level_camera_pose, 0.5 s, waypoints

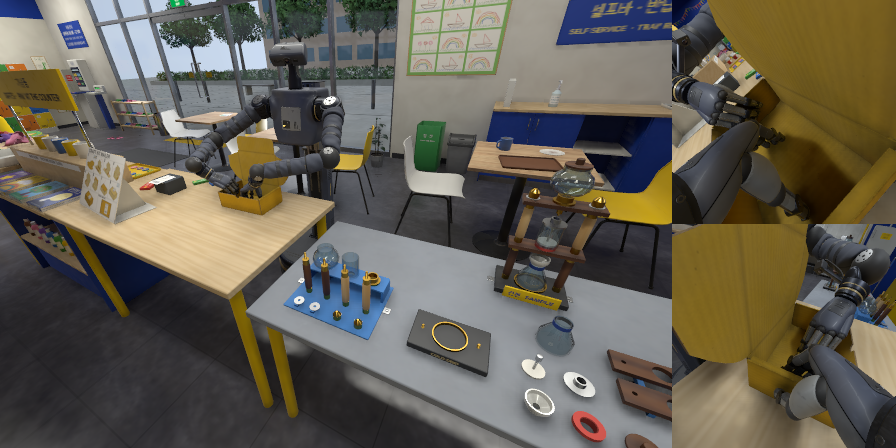R -545 570 1327, 21 89 40, 93 -5 -37, 4, tips 16 39 122, 23 58 124, 4 57 123, -12 59 121, -27 59 108. L -416 598 1238, 1 100 7, 74 4 -67, 96, tips 15 12 123, 20 -98 127, 4 -101 125, -13 -102 121, -28 -100 104. Base. Camera 1394, -2 51 86, 100 4 0
R364642582521589540593495463004t500500500i500500500m500500500r500500500l500500500 L396650559501600507574504433096t500500500i500500500m500500500r500500500l500500500 B500500500

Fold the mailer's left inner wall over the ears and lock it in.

R364646581525586543593491463000t503524489i497485494m500495498r500496500 L397652559502600508574504433093t500496501i500498499m499500501l500499500
